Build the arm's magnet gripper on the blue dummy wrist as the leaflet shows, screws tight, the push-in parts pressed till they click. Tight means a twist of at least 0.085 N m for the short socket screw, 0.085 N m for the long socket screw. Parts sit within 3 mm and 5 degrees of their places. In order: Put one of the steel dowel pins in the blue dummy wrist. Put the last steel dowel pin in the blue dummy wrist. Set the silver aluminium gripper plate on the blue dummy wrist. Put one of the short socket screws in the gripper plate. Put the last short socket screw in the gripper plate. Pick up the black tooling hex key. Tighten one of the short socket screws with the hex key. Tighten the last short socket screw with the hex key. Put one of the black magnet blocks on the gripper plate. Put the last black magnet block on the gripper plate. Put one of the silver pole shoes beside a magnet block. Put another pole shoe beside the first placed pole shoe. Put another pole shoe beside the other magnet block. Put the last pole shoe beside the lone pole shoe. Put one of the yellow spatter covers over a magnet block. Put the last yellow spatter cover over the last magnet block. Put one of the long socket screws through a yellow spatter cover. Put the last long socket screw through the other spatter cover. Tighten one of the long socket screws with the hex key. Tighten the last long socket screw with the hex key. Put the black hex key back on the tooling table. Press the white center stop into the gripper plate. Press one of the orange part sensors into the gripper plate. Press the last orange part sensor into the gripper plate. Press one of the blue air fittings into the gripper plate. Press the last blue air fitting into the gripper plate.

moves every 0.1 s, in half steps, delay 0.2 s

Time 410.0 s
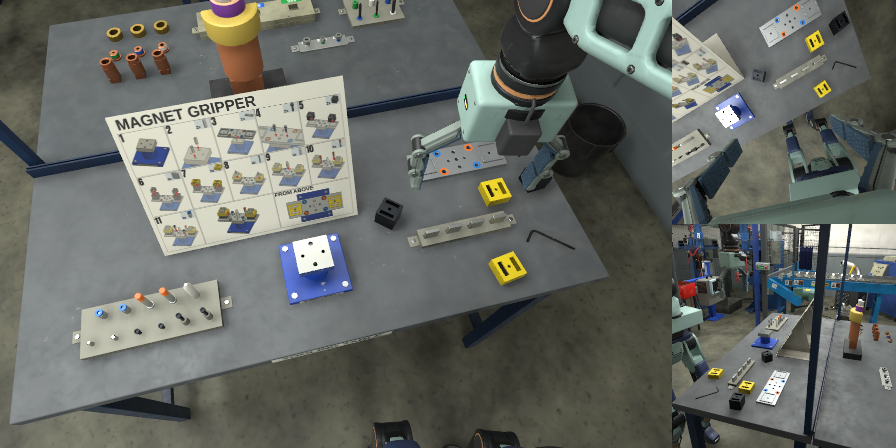C562 R543620331500600501600500499138e566531249

hold
B500502500
B501507500
B503514500
B504521500
B504526499
B505530499
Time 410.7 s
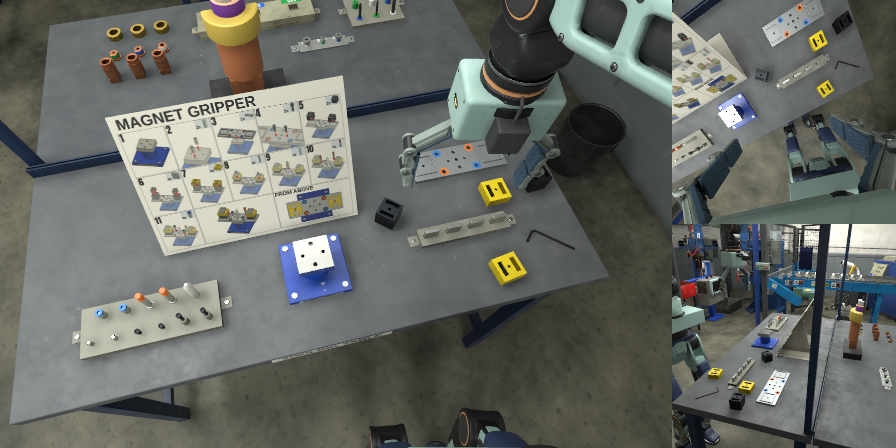C562 R539620332500600501600500499138e563531249

B506532500
B506533500
B505532499
B505529499
B504526500
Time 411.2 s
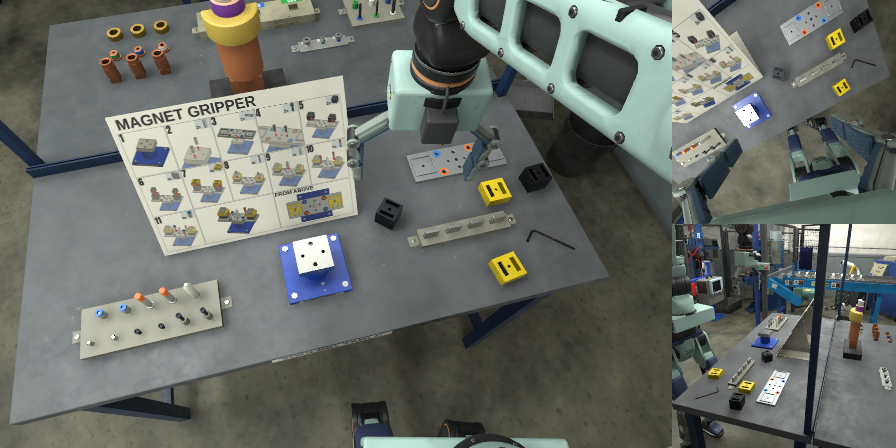C562 R522621335500600501600500499138e547531252

B503520500
B502515500
B502508500
hold
hold
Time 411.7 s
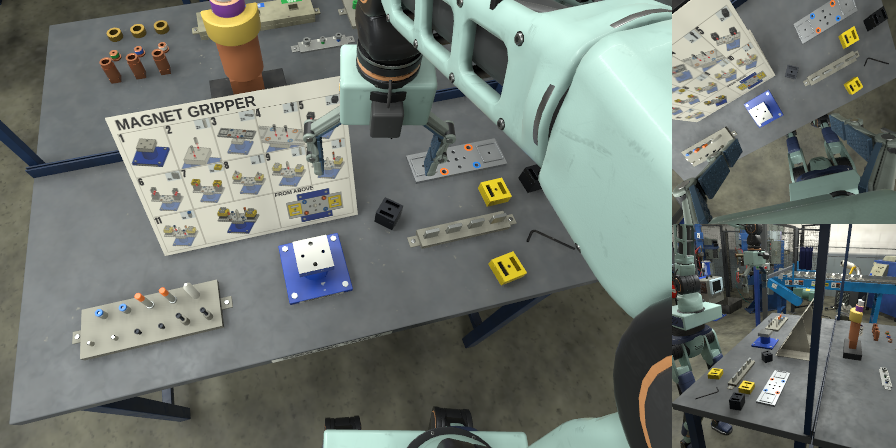C562 R510621337500600501600500499138e534531254

hold
hold
hold
hold
R483508493500500500496
R459518485500498500486
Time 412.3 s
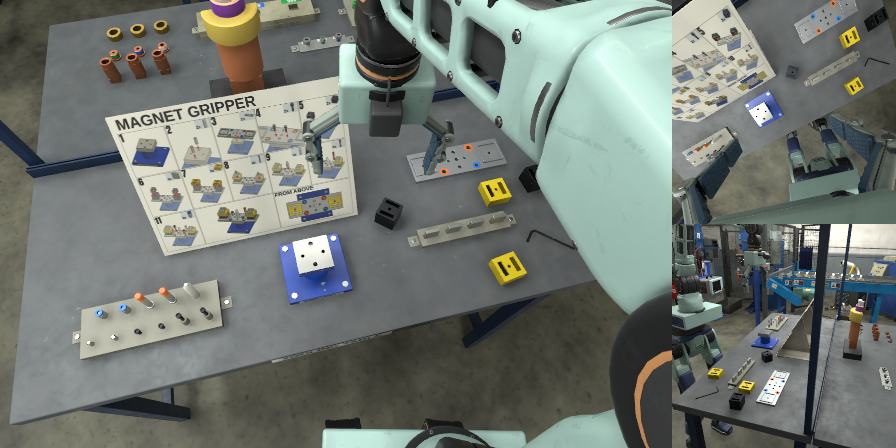C562 R511621337500600501600500499138e533531254

R434532476500496500500
R413542469500494500486
R403546464500494500500
R399546462500494500485
R397548461501494502500
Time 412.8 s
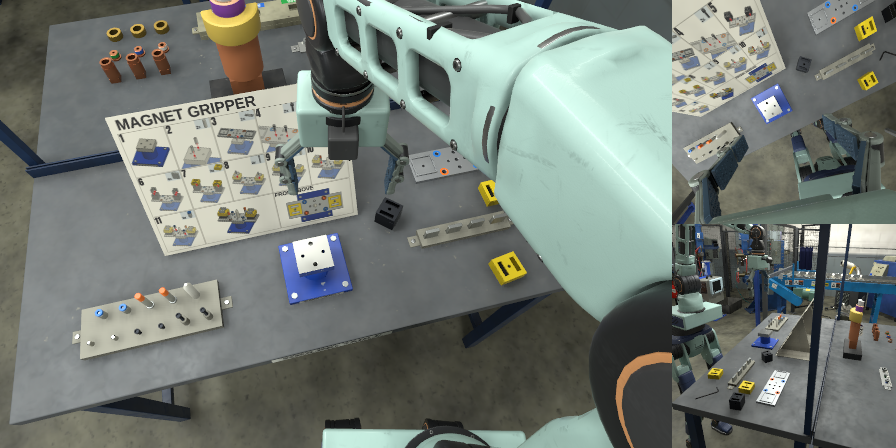C562 R494628332500600500600500502114e531532258

R396548462501494502485
R397548463501494502500
R397548463500494503485
R397548461500494503500
R397548463501494502485
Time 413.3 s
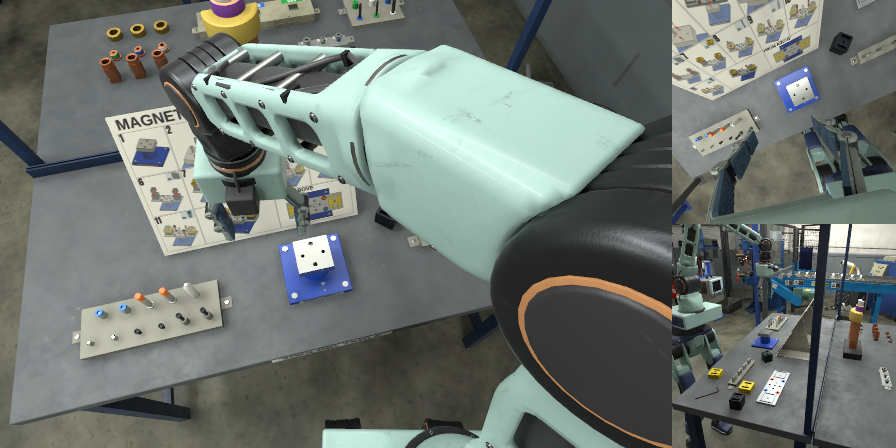C562 R468640323501600501600499507094e525534267

R397548463
R398548465500496503485
R400546464500494503500
R397548463500494503485
R397548463501494502500e426552527
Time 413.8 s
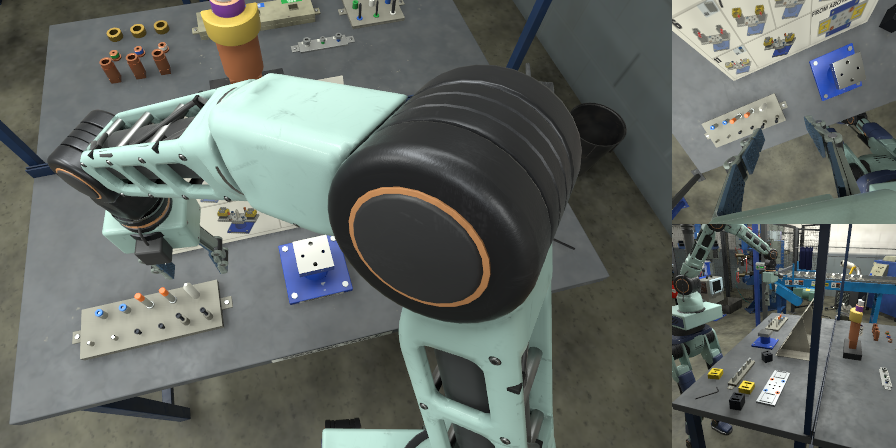C562 R440654314501600500599499512067e509543280

R397548463501494502485
R398548465500494503500
R400550464500494503486
R402552467501494502500
R402556467502494503489
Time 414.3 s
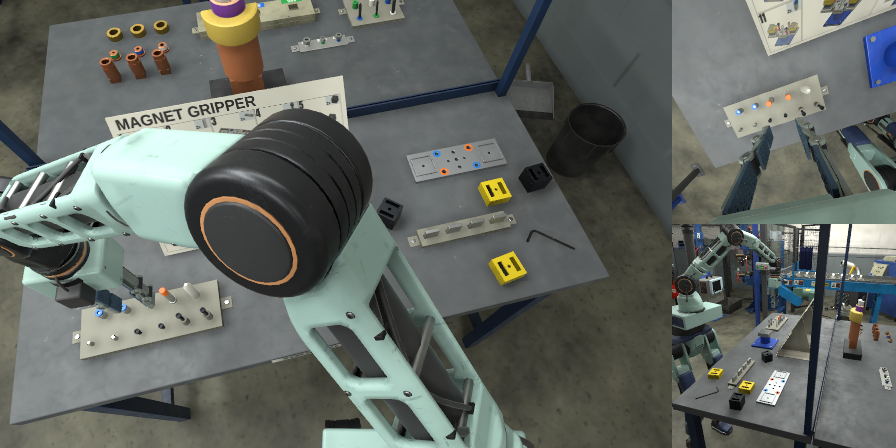C562 R411667304501600500598499518042e487559287

R412564470502496503500
R425568475500496503497
R452560485
R478546496
R494522502502500503500
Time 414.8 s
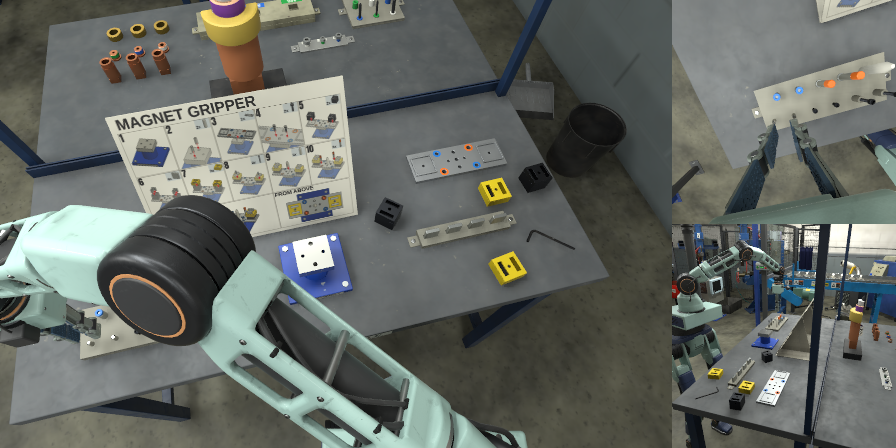C562 R386684295501600500597499522024e465581283

hold
R500498503
hold
hold
hold
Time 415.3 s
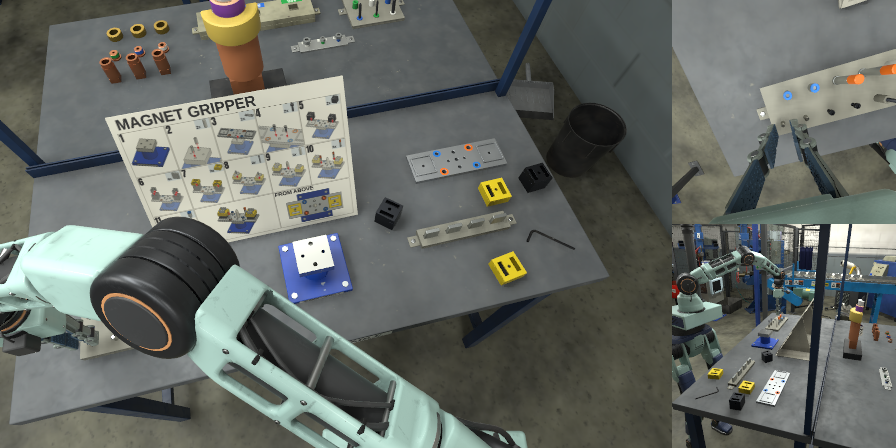C562 R383690294500600500597500523024e462585282

hold
R500514500
R497526500
R497530500
R500526500
R503516500
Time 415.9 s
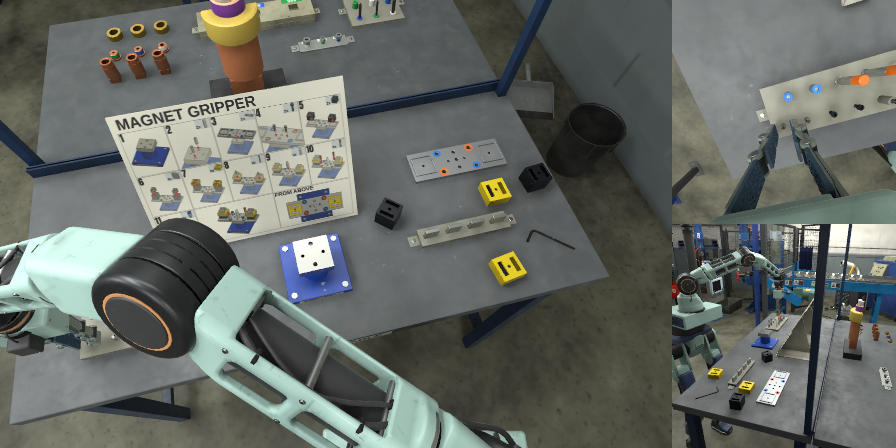C562 R383693294500600500597500523024e462587282

hold
R500500500
hold
hold
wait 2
R500500500500498500476
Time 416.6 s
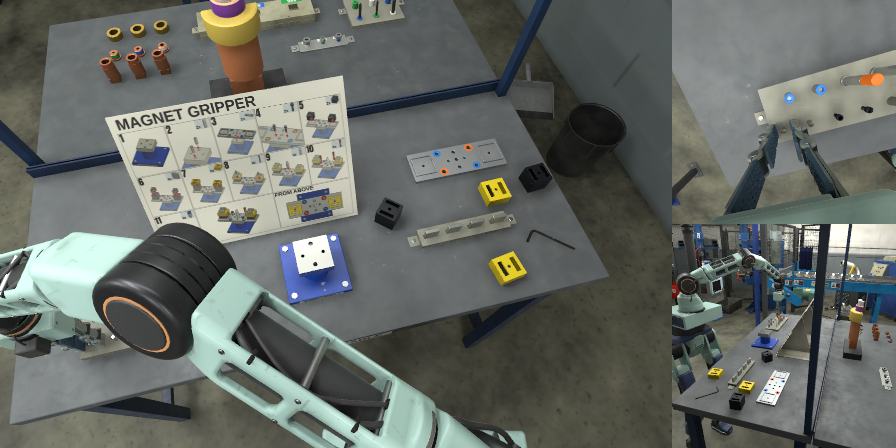C562 R383696294500600500597500523024e461589283

hold
hold
hold
hold
hold
hold
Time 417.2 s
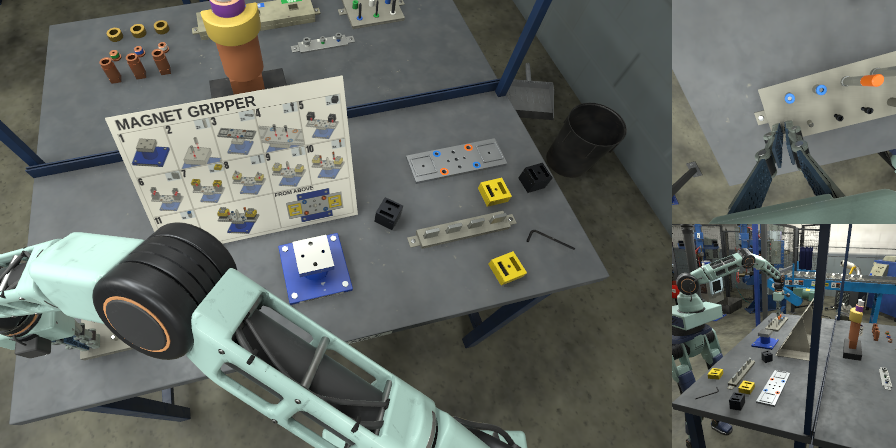C562 R383696294500600500597500523007e461589283

hold
R500480500
R505458504e515476507
R532442517
R563440529
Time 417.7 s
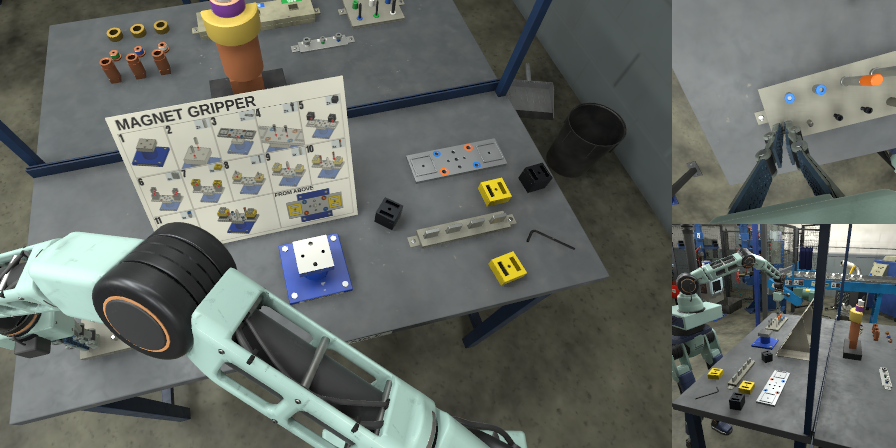C562 R382695294500600500597500523006e461588282

R584446538
R599456545
R604468548
R604474548
R604476548e577452518
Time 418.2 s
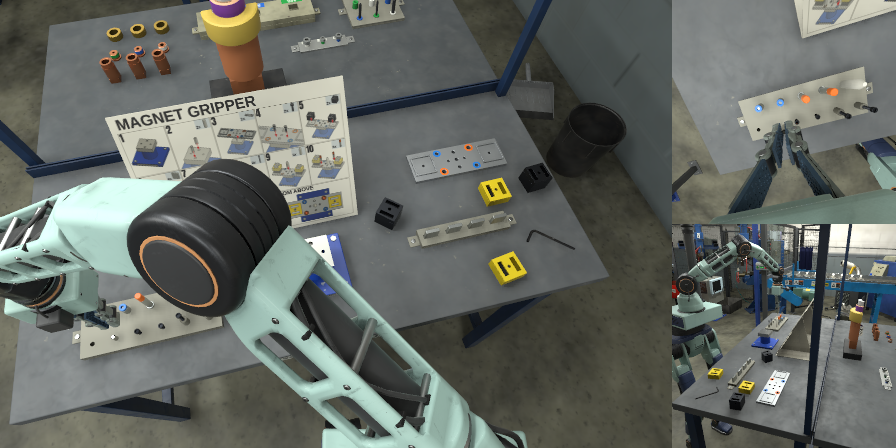C562 R400681302499600501597501523006e477569288

R608476550e579456514
R608478550e577458508
R604478548e574462503
R604478548
R605478550
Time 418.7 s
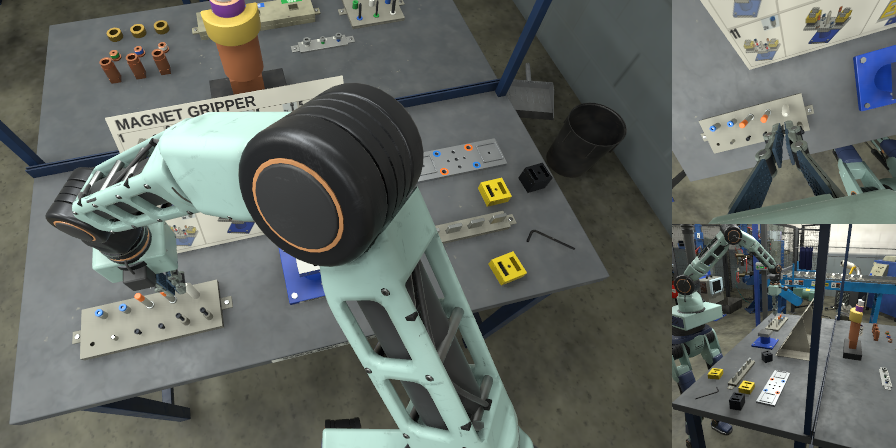C562 R430674315499600501597501523006e499555291

R606476552
R607478549
R607482549
R604488548
R598500547
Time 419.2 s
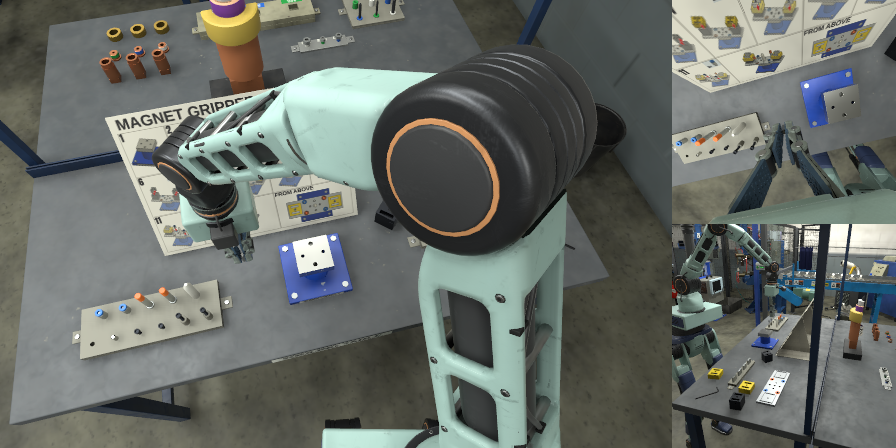C562 R459668328499600501597501523006e519546288

R589512542
R560526528e527508517
R529534513
R508524504
hold
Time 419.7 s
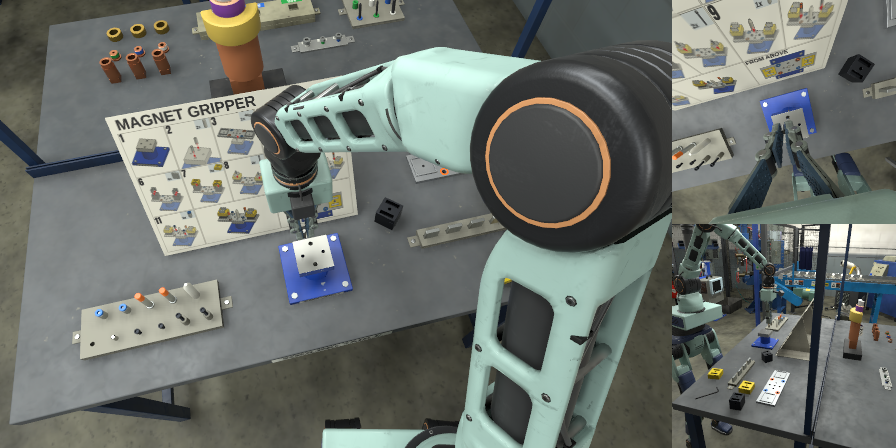C562 R484669338499600500597501523006e531544288

hold
hold
hold
hold
hold
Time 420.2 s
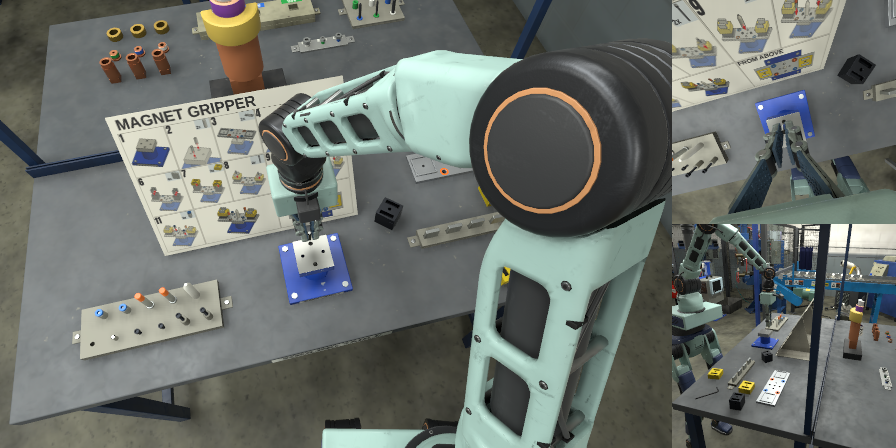C562 R485672339500600501597500523006e531545290

R500516500
R500528500
R501520502
R500506500
hold
R500500500
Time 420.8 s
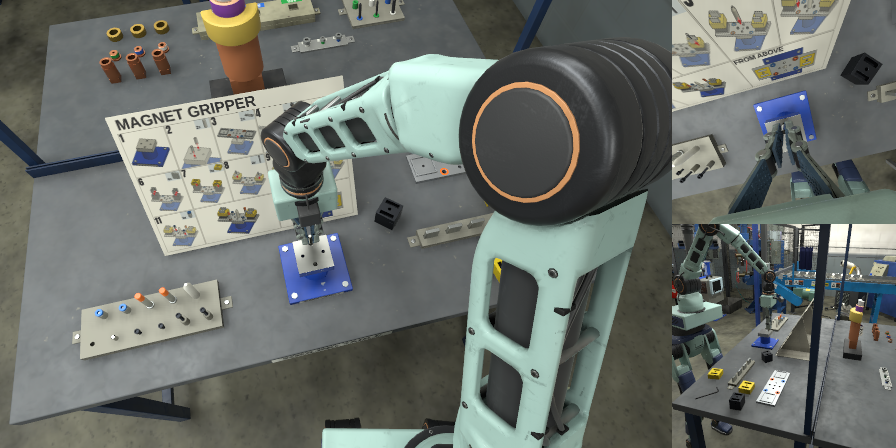C562 R485676339500600500597500523006e530547292

hold
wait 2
R500506500
R500512500
R500512500
R500510500
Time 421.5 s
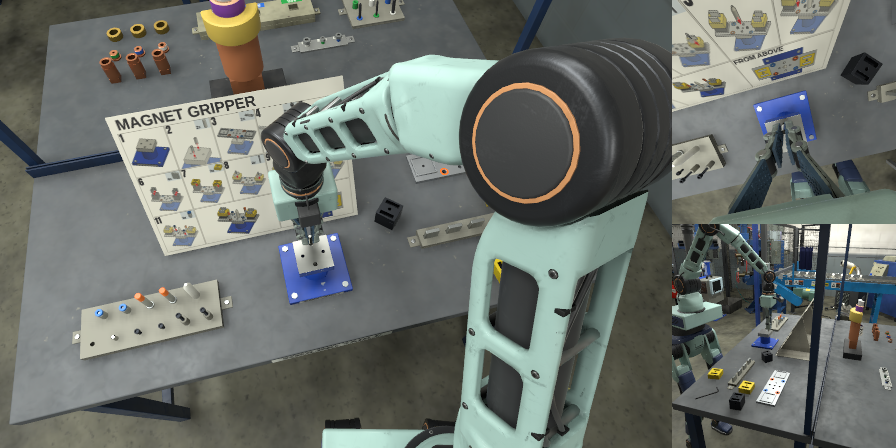C562 R485676339500600500597500523006e530547292

hold
hold
hold
R500506500
R500510500
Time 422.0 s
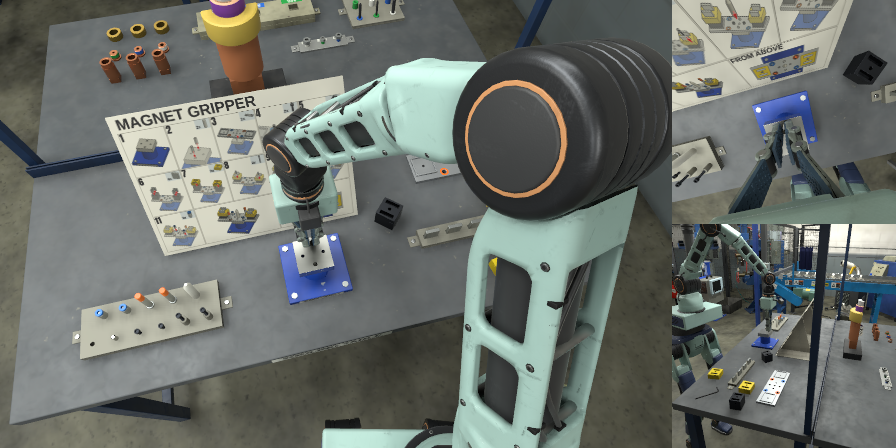C562 R485679339500600500597500523006e529548293

R500508500
hold
hold
R500500500500500500515
R500500500500500500513
